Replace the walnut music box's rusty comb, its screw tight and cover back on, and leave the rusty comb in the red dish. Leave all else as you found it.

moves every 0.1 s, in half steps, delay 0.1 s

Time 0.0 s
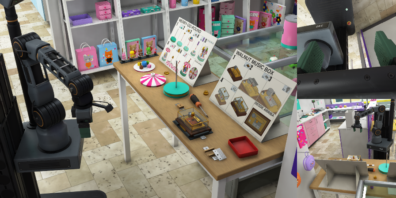C531 R432710552500600499506499400094e370642608

hold
R500496500
R500488500e500488500
R500478500e500476500
R500468500e500466500
R500458500e500460500
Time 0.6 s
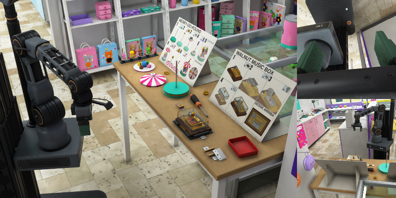C531 R432706552500600499506499400094e370640608

R500450500e499458502
R500452500e499460502
R500456500e500460500
R500460500e500460500
R500460500e500460500
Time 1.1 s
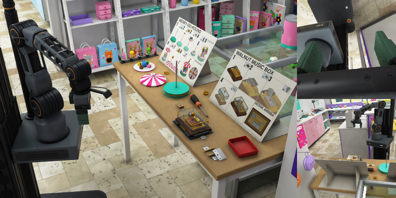C531 R432692552500600499506499400094e370626608

R500460500e500460500
R500462500e501460498
R500460500e500460500
R500462500e500460500
R500460500e500460500
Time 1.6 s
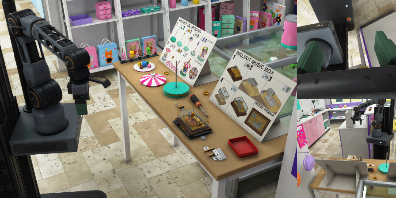C531 R432682552500600499506499400094e370618608

R500460500e500460500
R500460500e500460500
R500460500e500460500
R500460500e500460500
R500462500e501460498
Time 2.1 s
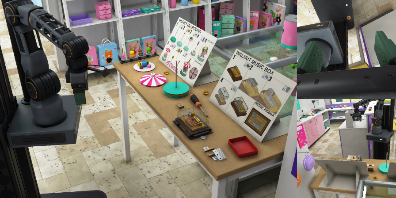C531 R432671552500600499506499400094e370606608

R500462500e501460498
R500462500e501458498
R501468498e503458499
R500480500e504468497
hold
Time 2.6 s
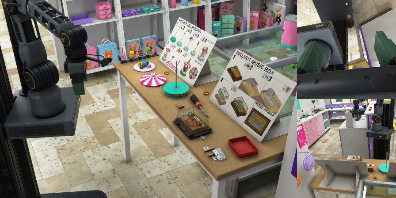C531 R432661551500600499506499400094e370595608

R500498500
hold
hold
hold
B504500498
B514500495
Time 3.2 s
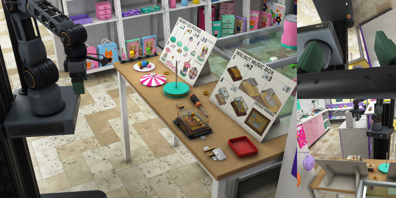C531 R432661552500600499506499400094e370593608

B526500491
B537500487
B546499482
B552499479
B559499479
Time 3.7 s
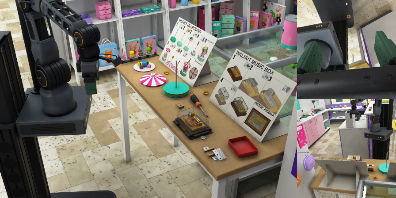C531 R446661550500600499502499400094e387593609

B563499479
B565498476
B563498477
B561499479
B557499481
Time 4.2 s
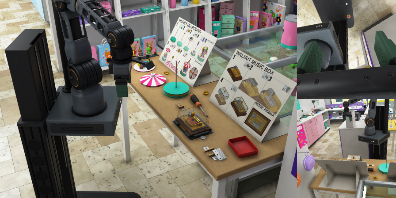C531 R475661543500600499493499400094e422593607

B550499482
B542499485
B531500490
R497498501 B520500494
hold
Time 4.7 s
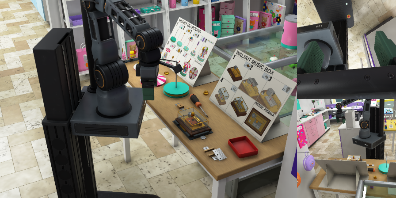C531 R498661537500600499487499401094e447593605

hold
hold
hold
hold
hold
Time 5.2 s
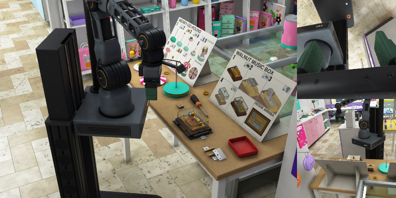C531 R499661537500600499487499401094e450593604

R506514517500496500460
R517532539500490500460
R526550560500486500460
R532562578500482500460
R537570587500480500467
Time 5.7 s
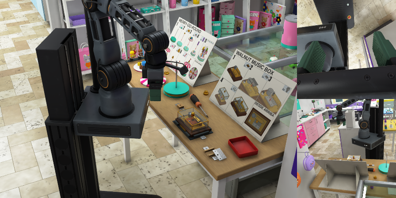C531 R504669547500600499495499400079e445594604

R537572589501478498500
R537574589503478499500
R537574589502478501500
R541576591501478498500
R541574591501478498500
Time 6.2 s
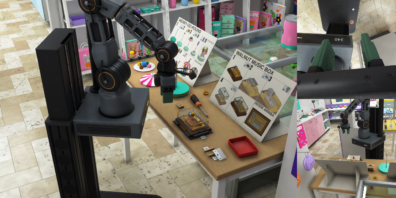C531 R515690572499600499516499401050e450592595

R538574592503478499500
R539574590503478499500
R539570586503480499500
R535562577501482498500
R525548558501486498500
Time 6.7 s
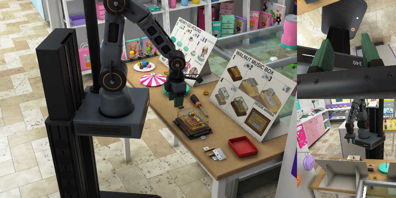C531 R525708594499600499534500406050e470593593

R517530539503490499500
R510514519
R504504505
hold
R500500500
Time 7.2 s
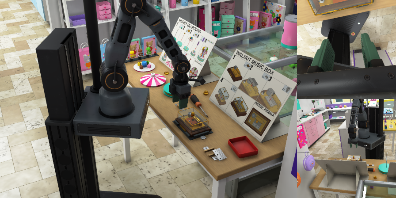C531 R529716603500600500541500409050e481595596

R503502502500500500482
R516514509
R533528518
R552542529500498500500
R561552534
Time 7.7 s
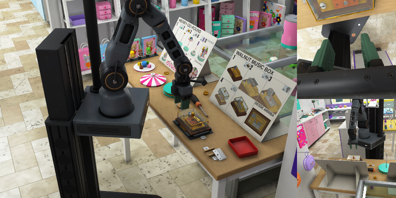C531 R534720606499600500541500409041e491599599

R552556529
R538552519499500497500
R517546510
R507538504
R504522500
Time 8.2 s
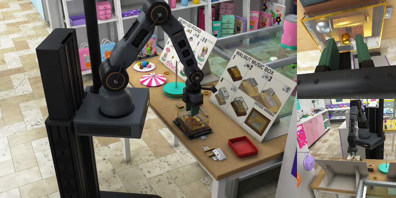C531 R544734612500600500542500409032e506609604

hold
hold
R498500499500500500468
hold
hold
hold
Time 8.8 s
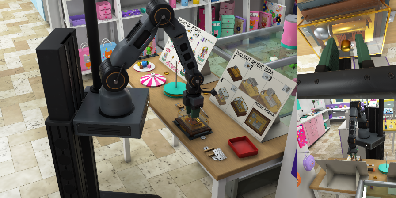C531 R545736612500600500542500409032e507610604

hold
hold
hold
hold
hold
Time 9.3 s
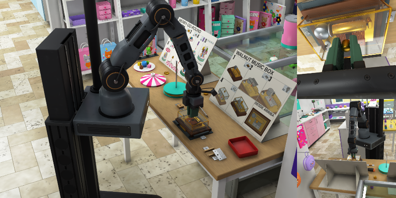C531 R545736612500600500542500409015e507610604

hold
R500476500
R500450500
R502430501
R510428499
R538448498
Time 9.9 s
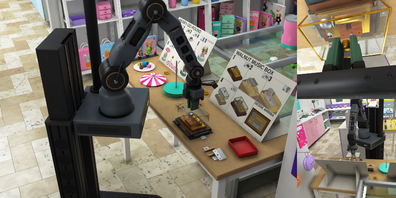C531 R545723611501600500542499409015e497603601

R570474498
R598498500
R613510499
R607522497
R591536498501502498500
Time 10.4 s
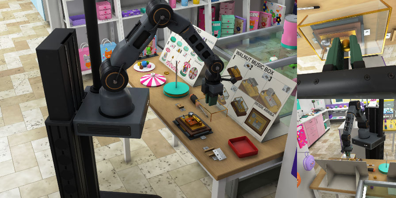C531 R568721611500600499542500409015e507609601

R558556498
R528570499
R509566500
R502552501
R498534499
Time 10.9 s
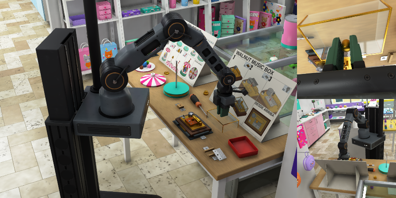C531 R579737610500600500541500409015e521624602

R498520499
R500508500
hold
R499500502
hold
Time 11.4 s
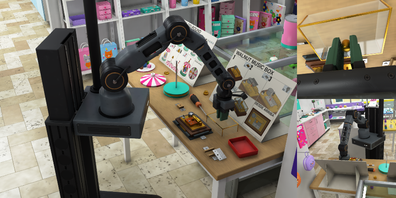C531 R579741610500600500541500409015e523627602

R500500500500500500520
hold
hold
hold
hold
hold
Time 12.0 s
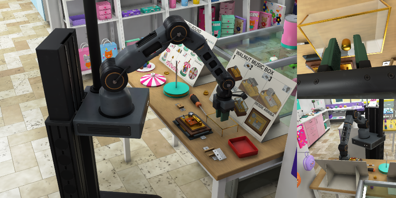C531 R579741610500600500541500409031e523627602

hold
hold
R500476500500502500500
R498452503501506498530
R490442517500520496500
R484446537502534492500
